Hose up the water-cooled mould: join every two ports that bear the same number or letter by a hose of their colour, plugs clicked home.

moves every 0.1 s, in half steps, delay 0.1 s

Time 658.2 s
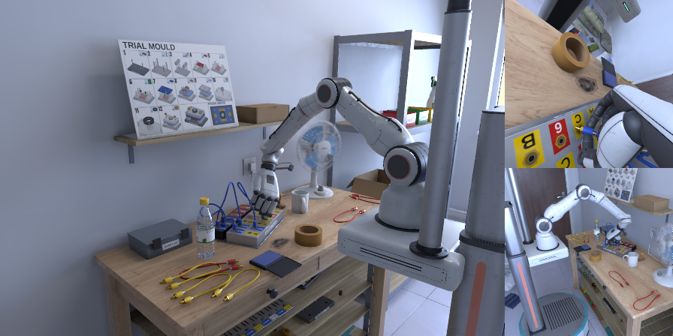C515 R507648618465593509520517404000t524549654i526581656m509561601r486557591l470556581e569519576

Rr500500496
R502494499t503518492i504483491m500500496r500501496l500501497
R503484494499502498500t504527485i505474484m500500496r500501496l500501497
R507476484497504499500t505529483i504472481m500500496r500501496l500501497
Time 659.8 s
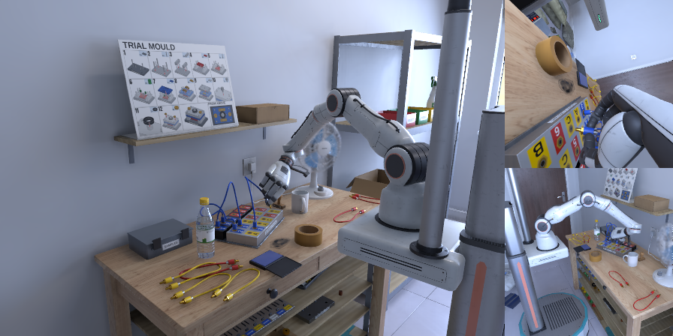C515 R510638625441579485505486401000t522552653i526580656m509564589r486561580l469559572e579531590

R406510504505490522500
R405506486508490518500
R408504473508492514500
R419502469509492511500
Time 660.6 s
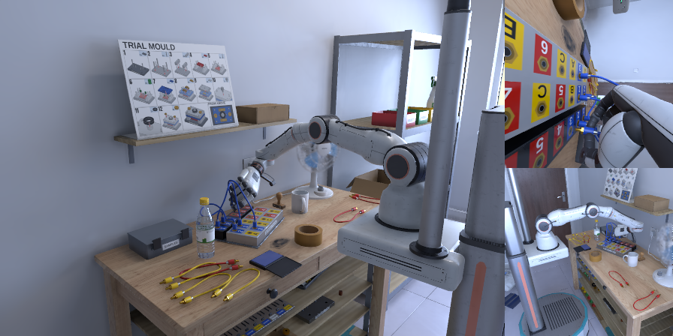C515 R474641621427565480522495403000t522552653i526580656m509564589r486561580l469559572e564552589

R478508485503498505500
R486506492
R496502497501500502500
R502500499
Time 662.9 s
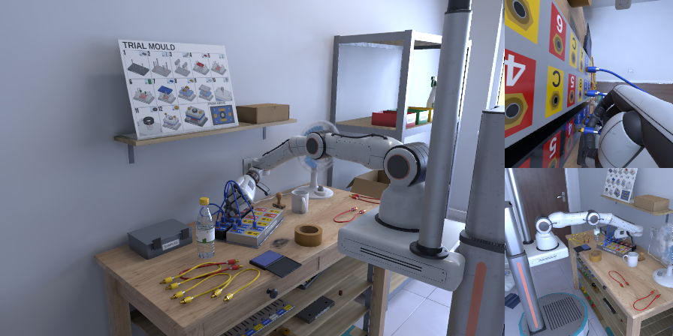C515 R470647618425562476523489403000t522552653i526581656m509564589r486561580l469559572e562566589

R507512505
R509518504
R509522504
R508524507
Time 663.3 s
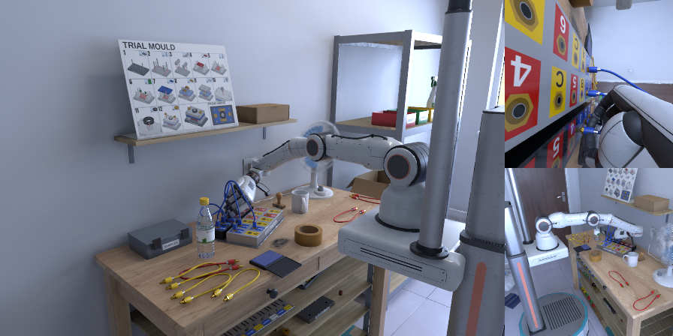C515 R470648619425562476523489403000t522553653i526581657m509564589r486561580l469559572e562568589

R508524507
R508526507
R507526505
hold
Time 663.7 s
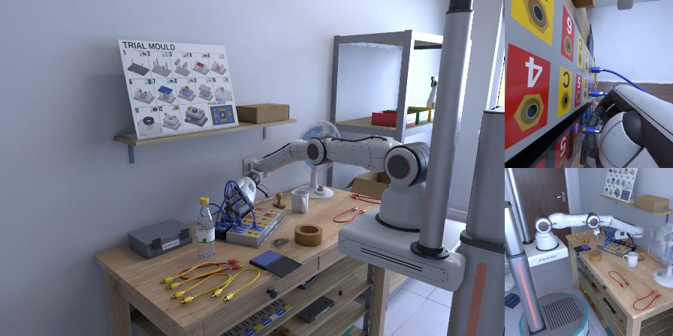C515 R470650619425562476522489403000t519555652i525583657m509564589r486561580l469559572e563571589

hold
R505516502
R504508500
R504504498
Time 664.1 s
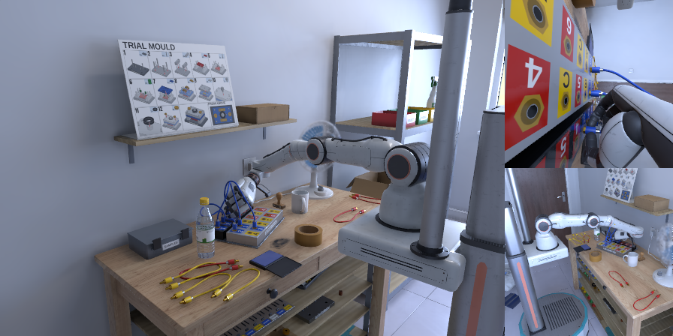C515 R470650619425562476522489403000t519555652i525583657m509564589r486561580l469559572e563571589

R502498499
R503496501
R503494501
R503492501
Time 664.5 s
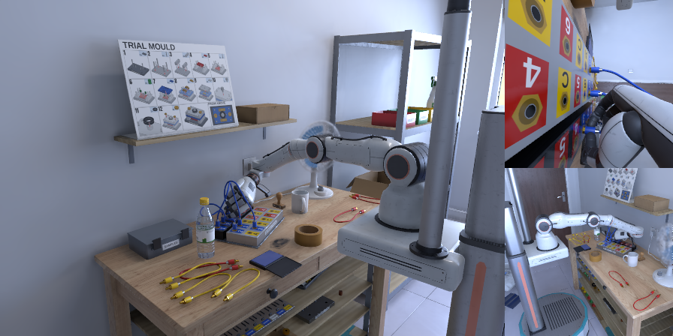C515 R470650619425562476522489403000t520554652i525583657m509564589r486561580l469559572e563570589

hold
R503494501
Ri507468479
Rt508526485i507469480
Rt506516492i504479488m500499504r500499502l501499502
Rt504495500i500501497m500497510r500499505l501498507
Rt502479505i497517500m500499509r500496510l501497511
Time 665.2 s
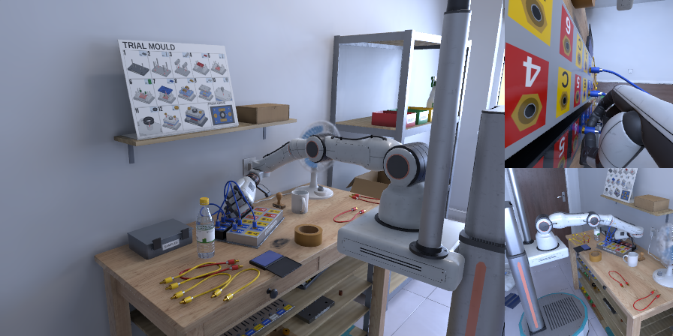C515 R470649619425562475523489403000t521554653i527583657m509564590r486561580l469559572e563569589

Rt501477505i496521501m500498511r500497511l501498509
Rt499482503i496518502m500500508r500499509l501499507
Rt500494500i499506501r500500506l500500505
Ri499500500r500501505
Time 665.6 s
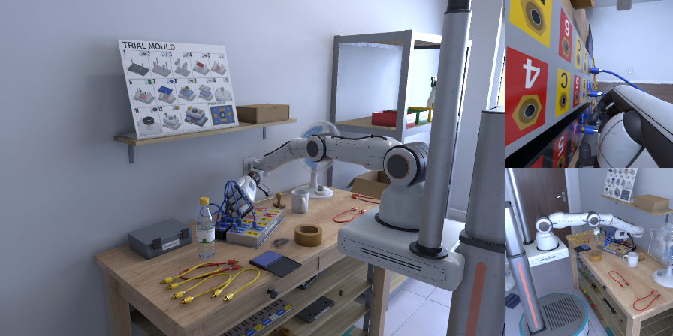C515 R471649620425562476523489403029t523531657i523603658m509561604r486557592l470556584e563569589

Ri500498500l501500500
Rl501500498
Rr499500501l500500498
hold
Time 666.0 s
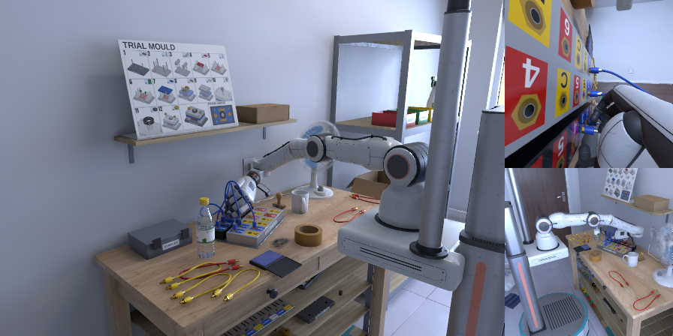C515 R471649620425562475523489403030t523530657i523602658m509562605r486557596l470556585e563569589

Rr499500500
R504492500
R510484501
R513476502r500501499
R515470503500502500500
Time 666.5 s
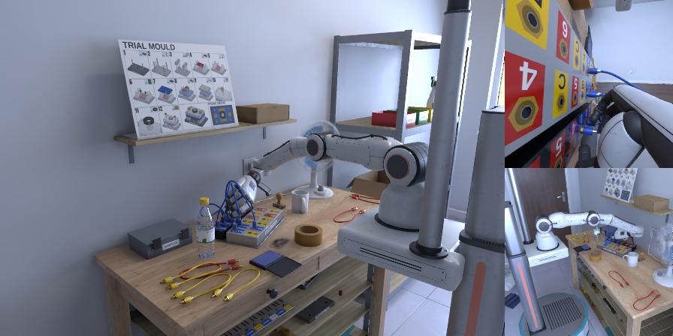C515 R472648620425562475523489403030t523530657i523602658m509562605r485557596l469556585e563567589

R522462506500508500500r501500499l501500500
R527454508499512498500
R529444507501516497500r500500499
R531438506502520499500
